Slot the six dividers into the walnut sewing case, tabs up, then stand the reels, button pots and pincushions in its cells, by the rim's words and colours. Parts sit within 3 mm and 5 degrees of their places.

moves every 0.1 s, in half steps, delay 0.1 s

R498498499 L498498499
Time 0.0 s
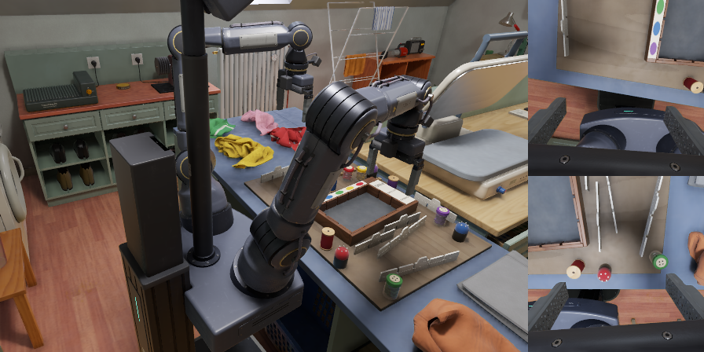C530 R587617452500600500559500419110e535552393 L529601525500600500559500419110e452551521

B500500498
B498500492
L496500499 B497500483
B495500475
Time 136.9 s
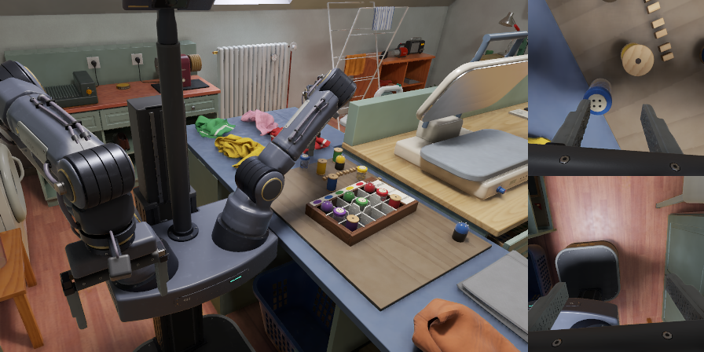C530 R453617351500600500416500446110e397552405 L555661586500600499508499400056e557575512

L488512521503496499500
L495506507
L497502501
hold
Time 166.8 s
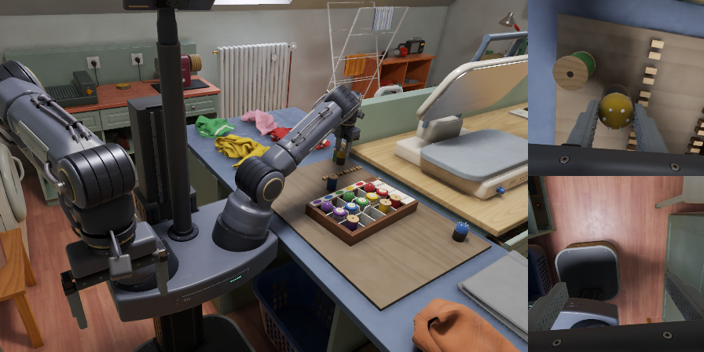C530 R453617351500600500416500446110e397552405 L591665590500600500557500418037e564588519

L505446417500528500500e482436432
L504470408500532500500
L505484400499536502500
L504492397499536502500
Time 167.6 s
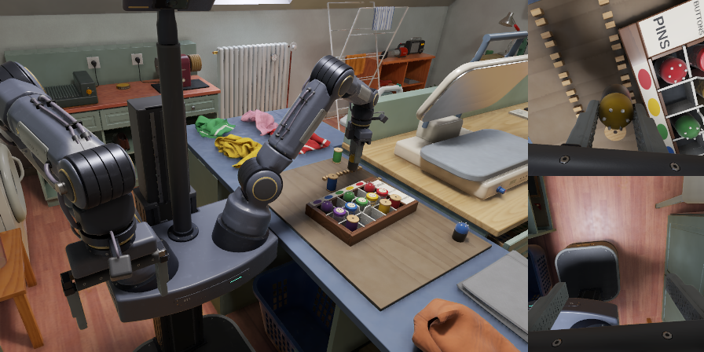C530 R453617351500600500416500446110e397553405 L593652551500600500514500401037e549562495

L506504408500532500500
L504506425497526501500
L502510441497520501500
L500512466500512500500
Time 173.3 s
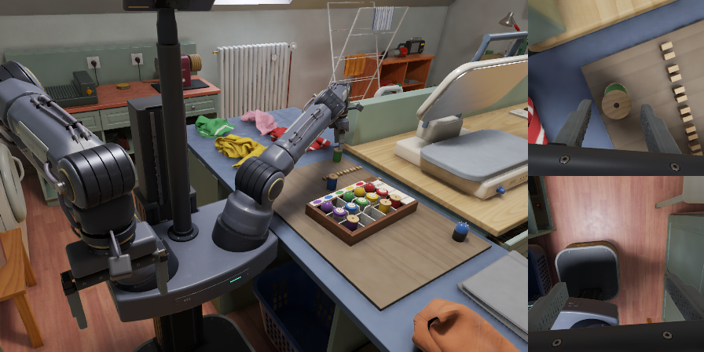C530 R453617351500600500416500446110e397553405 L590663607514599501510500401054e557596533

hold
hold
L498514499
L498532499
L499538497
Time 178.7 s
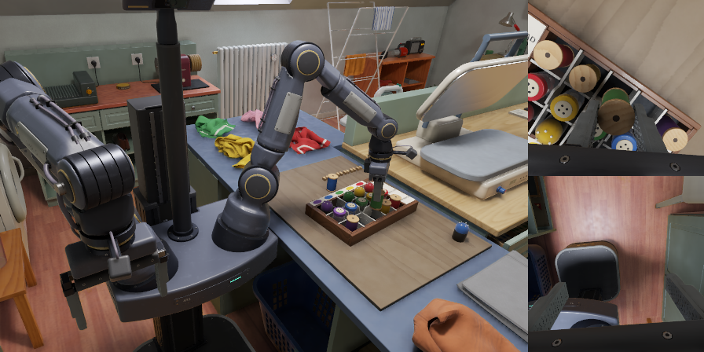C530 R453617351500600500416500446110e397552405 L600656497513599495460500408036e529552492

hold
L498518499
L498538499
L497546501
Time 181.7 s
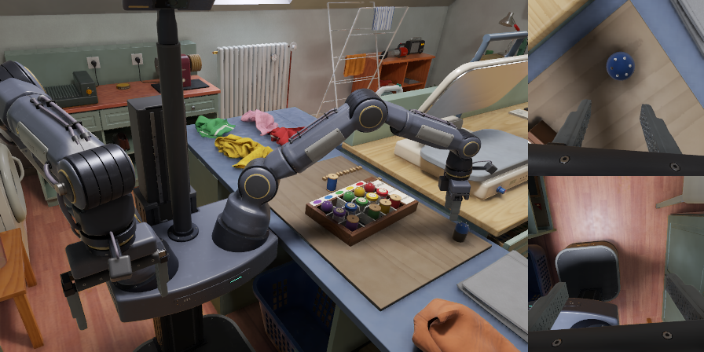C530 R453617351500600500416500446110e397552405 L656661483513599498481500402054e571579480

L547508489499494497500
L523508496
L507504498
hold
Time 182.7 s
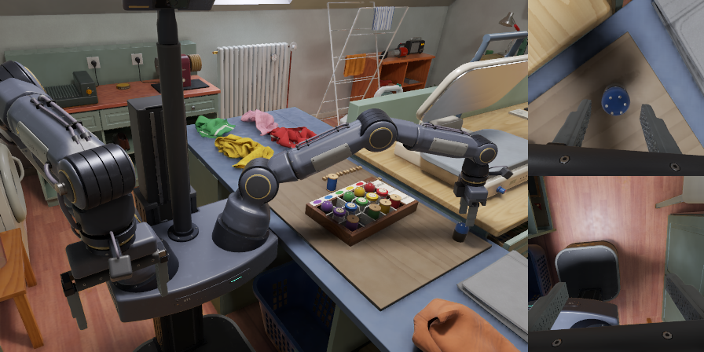C530 R453617351500600500416500446110e397552405 L665663481514599498485500401054e580591478

hold
L498496499
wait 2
L497514501
L497532501
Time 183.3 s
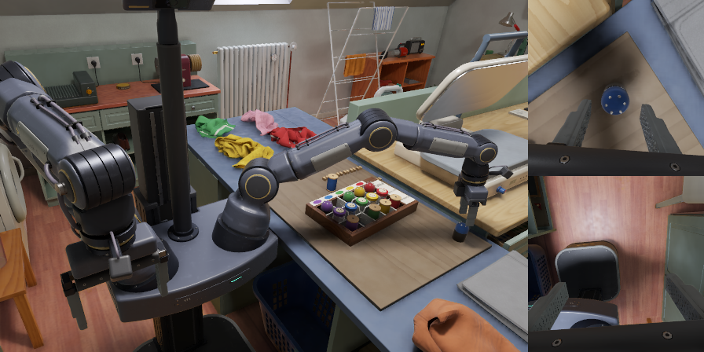C530 R453617351500600500416500446110e397552405 L665663481514599498485500401054e579591478

L497538501
L498534499
L497524501
L497514501
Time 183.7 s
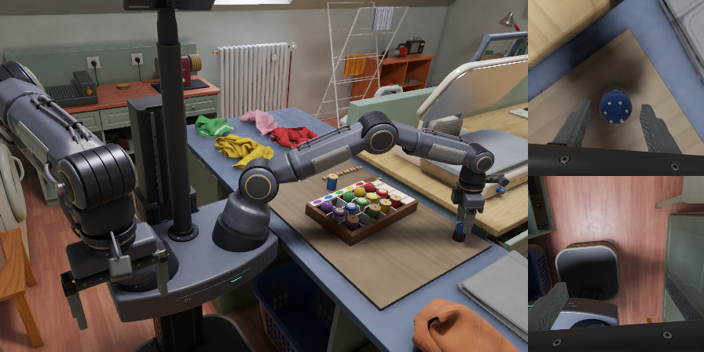C530 R453617351500600500416500446110e397552405 L665671481514599498485500401054e581594478

hold
hold
L497498501500500500477
hold
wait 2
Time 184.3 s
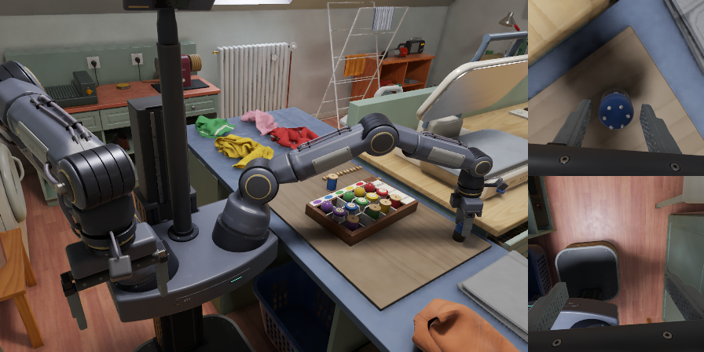C530 R453617351500600500416500446110e397552405 L665673481514599498485500401054e581594478

L498496499
hold
hold
hold
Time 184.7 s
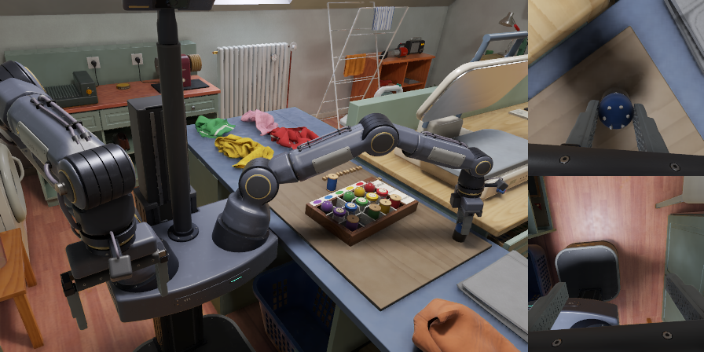C530 R453617351500600500416500446110e397552405 L665673481514599498485500401037e581594478

L497498501500500500494
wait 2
L497496501
hold
L497492501
L497472501
L493446502
L476420506
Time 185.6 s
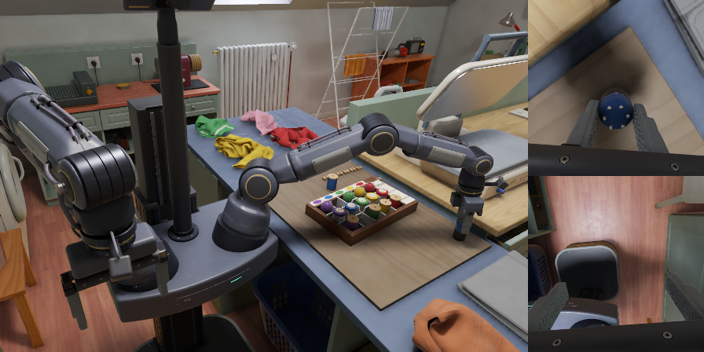C530 R453617351500600500416500446110e397552405 L665671481513599498485500401037e581594478

L457410514
L430422521
L411442527
L398466533
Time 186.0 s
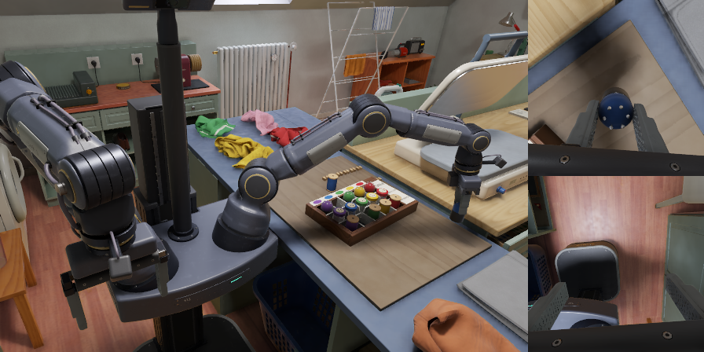C530 R453617351500600500416500446110e397552405 L656654484514599498485500401037e572579480

L393484535
L393494535
L391498535
L389500534
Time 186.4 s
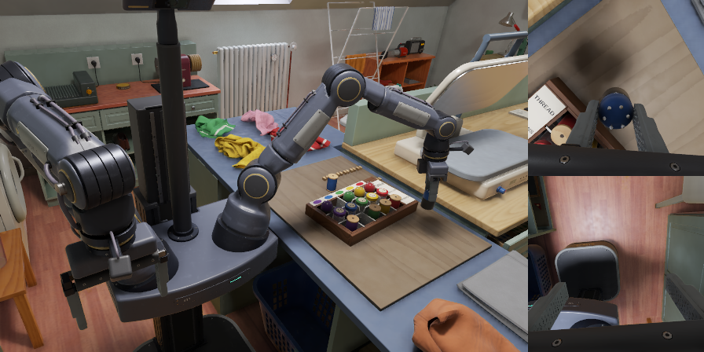C530 R453617351500600500416500446110e397552405 L634650491514599498485500401037e553563485

L389498536
L391498536
L393498535
L391498536
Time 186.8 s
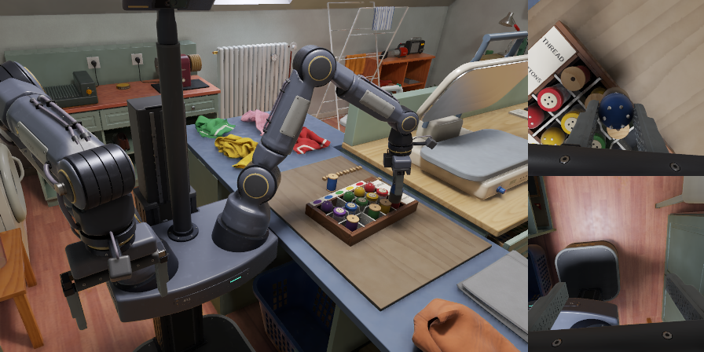C530 R453617351500600500416500446110e397552405 L611650499514599498485500401037e535554491

L393500535
L393504535
L400508534
L415514528
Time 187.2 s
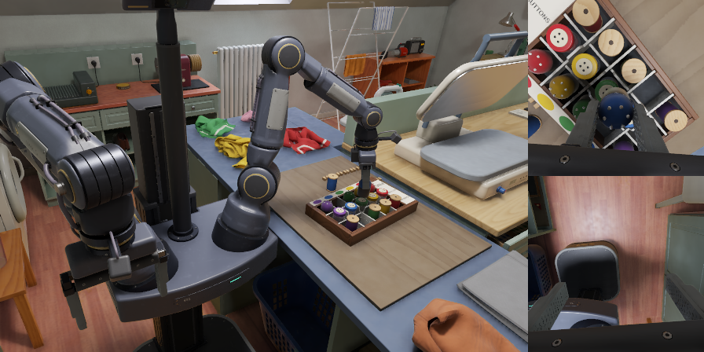C530 R453617351500600500416500446110e397552405 L588650506514599498485500401037e515550495

L437520520
L464522512
L485520507
L497512503
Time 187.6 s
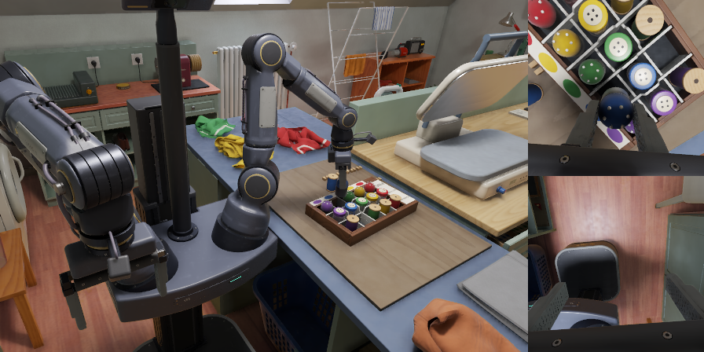C530 R453617351500600500416500446110e397552405 L573654511514599498485500401037e505549496

hold
hold
hold
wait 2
L500502500
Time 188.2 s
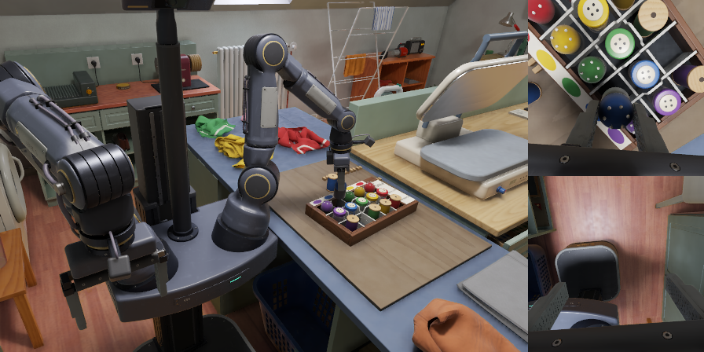C530 R453617351500600500416500446110e397552405 L573656511514599498485500401037e506549496

L503502499
hold
hold
L497498501
L497502501
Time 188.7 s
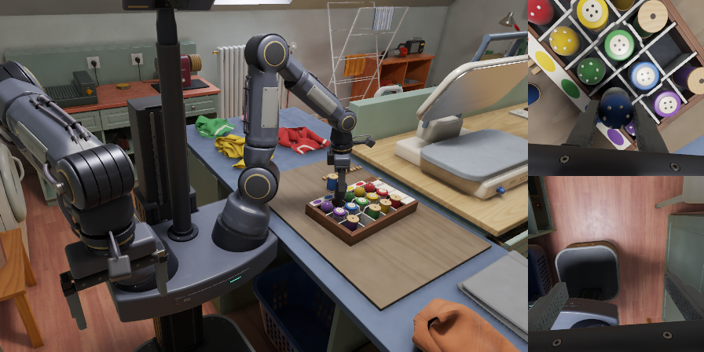C530 R453617351500600500416500446110e397552405 L573656511513599498485500401037e507549496

L497518501
L497536501
L499546502
L499548502
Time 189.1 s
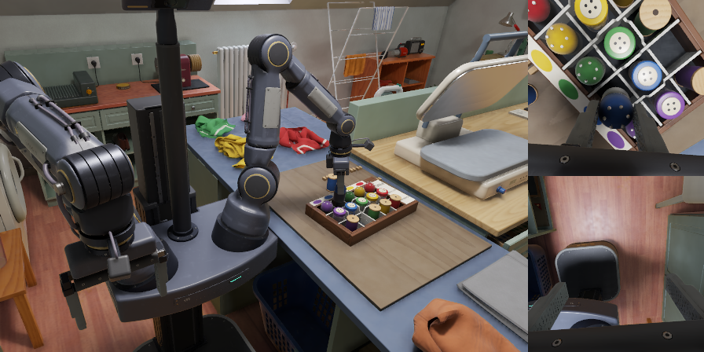C530 R453617351500600500416500446110e397552405 L573660511513599498485500401037e510549495

L499542502
L497532501
L498520499
L498512499500500500510
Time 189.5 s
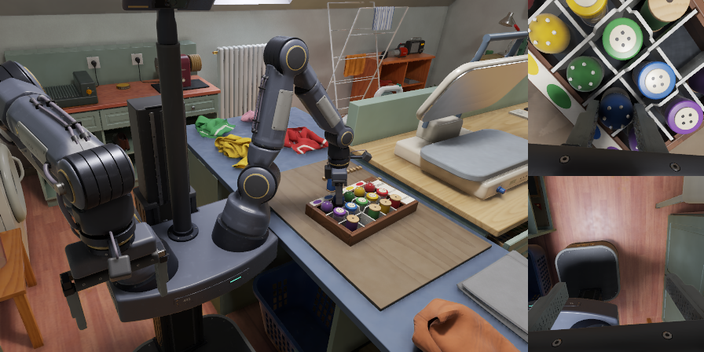C530 R453617351500600500416500446110e397552405 L573670511513599498485500401037e520550494

L499504502500500500507
hold
L500500500
hold
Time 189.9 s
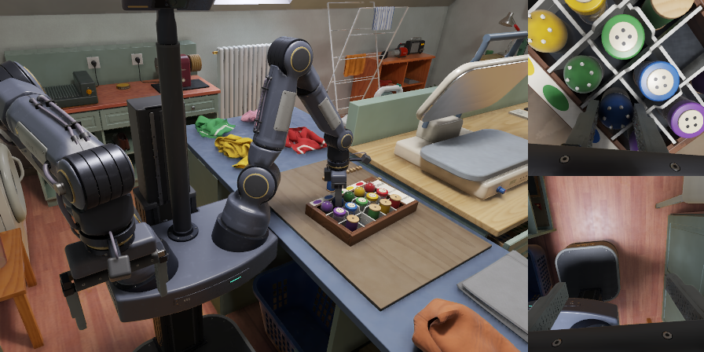C530 R453617351500600500416500446110e397552405 L573671511513599498485500401042e522551494

hold
hold
hold
L499478502
L498458510
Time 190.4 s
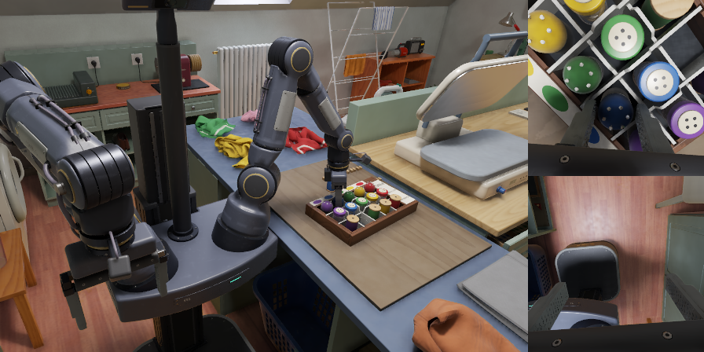C530 R453617351500600500416500446110e397552405 L573671511513599498485500401044e522551494

L499450538501500503500
L501452566502500507509
L504470589503500510500
L504488599502500511500
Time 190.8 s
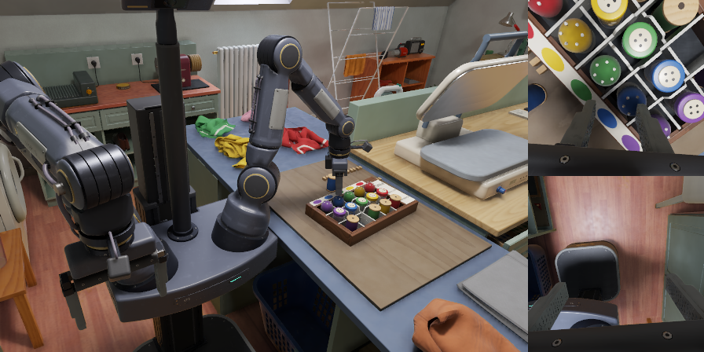C530 R453617351500600500416500446110e397552405 L573661519511599498485500401044e515550495

L505500598500500511500
L503504595501500509500
L503508580504500508500e589532495
L501510566502500505500
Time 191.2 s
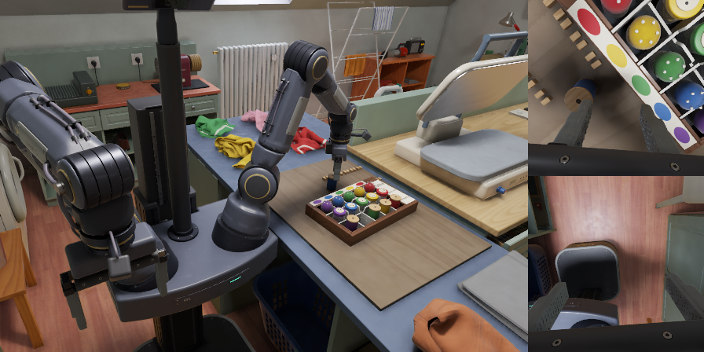C530 R453617351500600500416500446110e397552405 L574660539503600499485499401053e535554491

L497514542501500503500
L498512518501500503500
L500506506
L499502502
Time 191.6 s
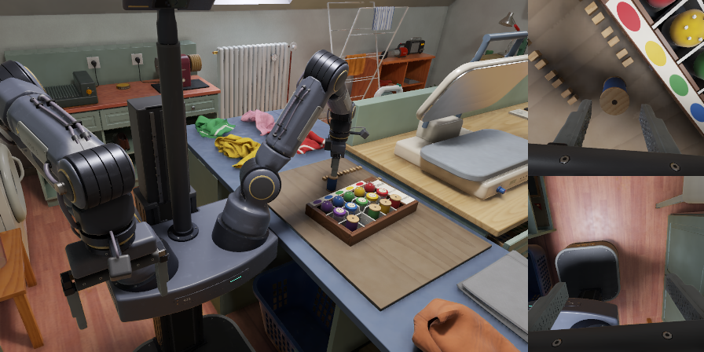C530 R453617351500600500416500446110e397552405 L575663549500600500485500401053e546559493

hold
hold
hold
hold
L498516499
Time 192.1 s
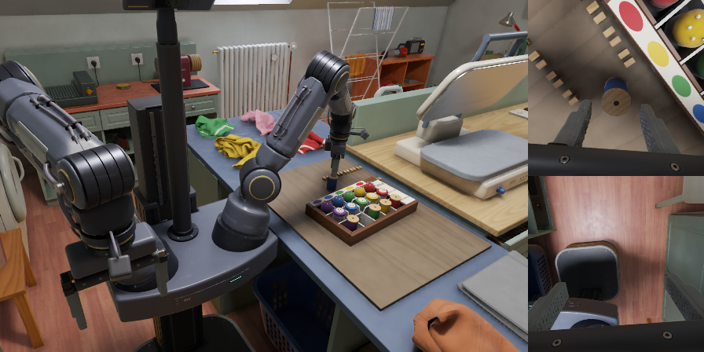C530 R453617351500600500416500446110e397552405 L575664550500600500485500401053e547560493

L498532499
L498538499
L497534501
L498526499
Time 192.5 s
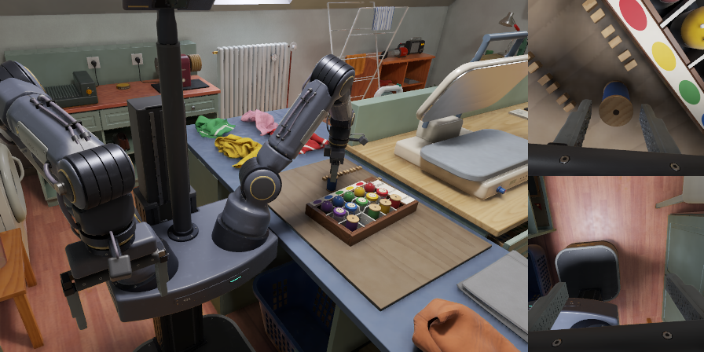C530 R453617351500600500416500446110e397552405 L575670549500600500485500401053e550562493

L498516499
L498506499
hold
hold
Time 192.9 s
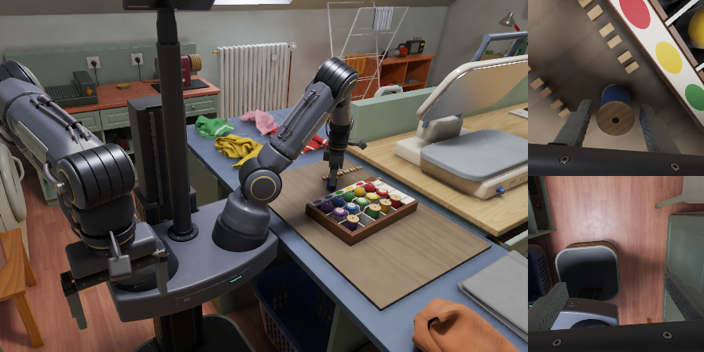C530 R453617351500600500416500446110e397552405 L574673549500600500485500401053e553564494

L499498502500500500477
hold
hold
hold
hold
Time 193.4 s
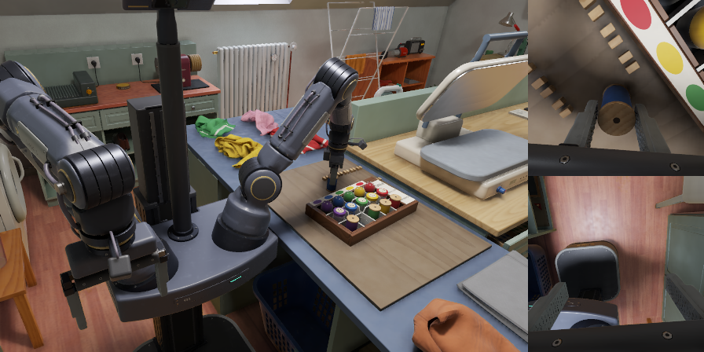C530 R453617351500600500416500446110e397552405 L575673550500600500485500401037e553564494

hold
hold
L498498499501500498493
L498498499501500498504
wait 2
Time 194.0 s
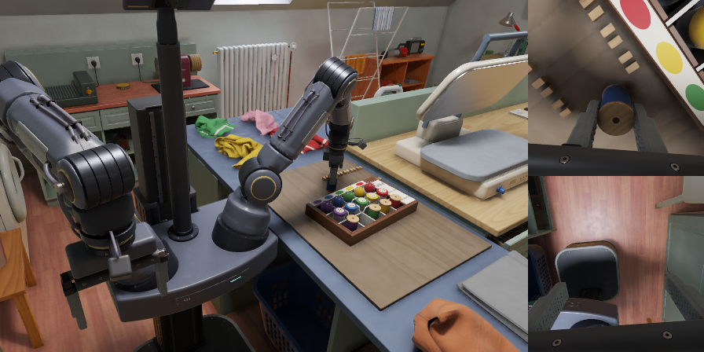C530 R453617351500600500416500446110e397552405 L575673550500600500485500401036e553564494

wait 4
L498474499
L500446494
L505422476
L510414455
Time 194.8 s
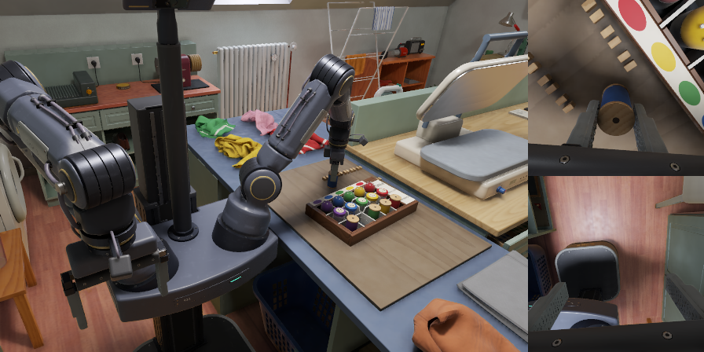C530 R453617351500600500416500446110e397552405 L575668549500600500485500401036e548561493

L515428431
L519450409
L521472397
L524488394
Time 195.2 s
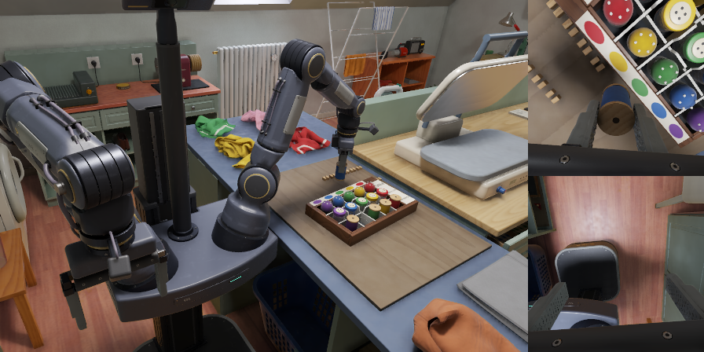C530 R453617351500600500416500446110e397552405 L578653534500600501485501401036e527552493

L526496390
L526500390
L523502391
L522506399
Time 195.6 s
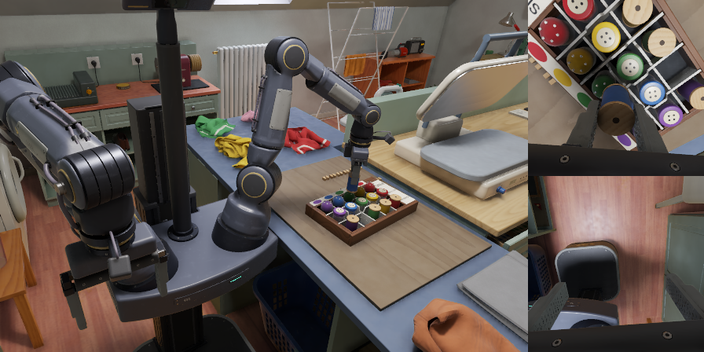C530 R453617351500600500416500446110e397552405 L584651511500600501485501401036e519551496

L518512415
L514516433
L508518460498500499500
L502516482
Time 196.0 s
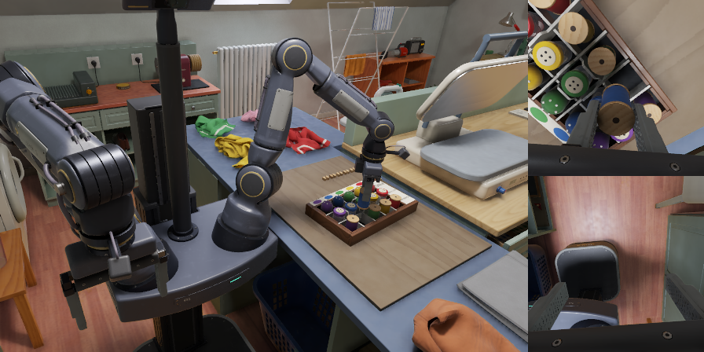C530 R453617351500600500416500446110e397552405 L588654492500600501485501401036e523551495

L500510496
hold
hold
hold
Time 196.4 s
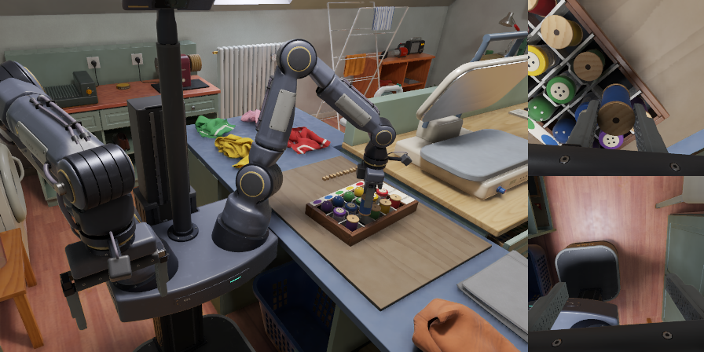C530 R453617351500600500416500446110e397552405 L589656489500600500485500401036e525551494

hold
L499518502
L499538502
L499548502
L499546502
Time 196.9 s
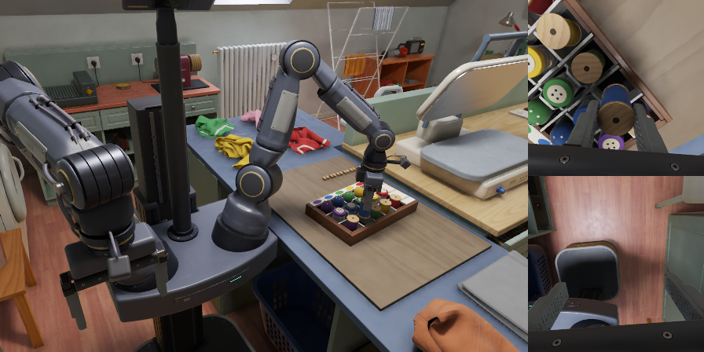C530 R453617351500600500416500446110e397552405 L589661489500600500485500401036e528552493

L497540501
L497532501
L497520501
L499512502500500500510
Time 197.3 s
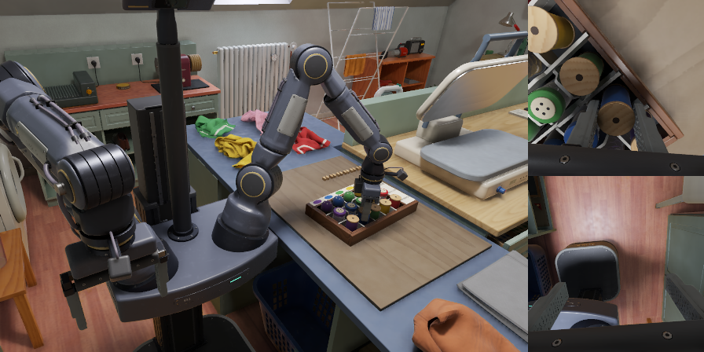C530 R453617351500600500416500446110e397552405 L589670490500600500485500401036e535554490

L499504502500500500507
hold
hold
hold
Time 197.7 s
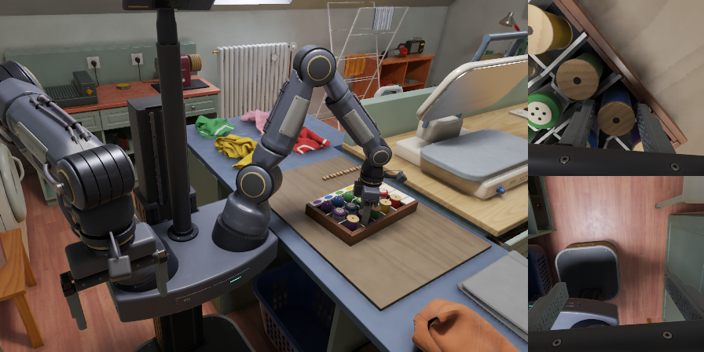C530 R453617351500600500416500446110e397552405 L589671490500600500485500401046e537554489

L498498499
hold
hold
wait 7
L497480501
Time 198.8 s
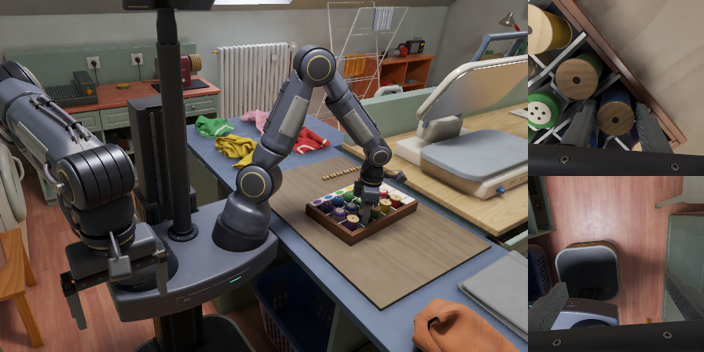C530 R453617351500600500416500446110e397552405 L589671490500600500485500401043e537554489

L497458501
L500434500
L501416498
L507408494
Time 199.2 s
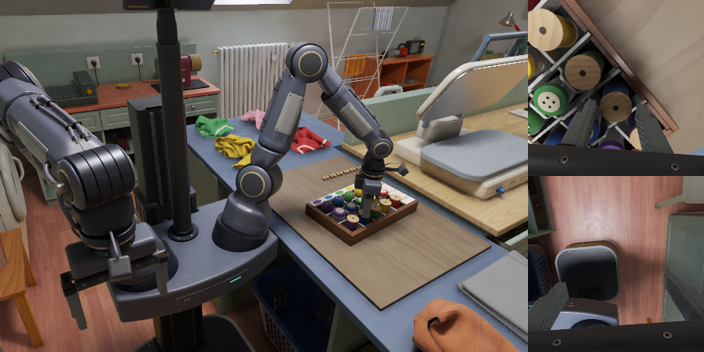C530 R453617351500600500416500446110e397552405 L589663490500600500485500401043e530552492

L513410488500500500540
L523416477500500500540
L530428471500500500540
L533448467499500502540
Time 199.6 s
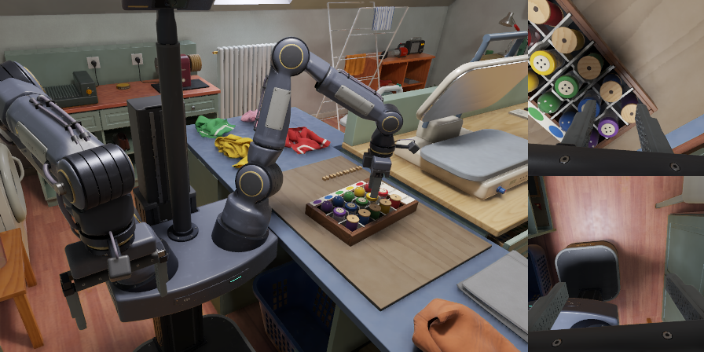C530 R453617351500600500416500446110e397552405 L592644487501600500485500401043e522551496

L531466469499500502540
L523482477500500500540
L514488486500500500540
L507494494498500499527
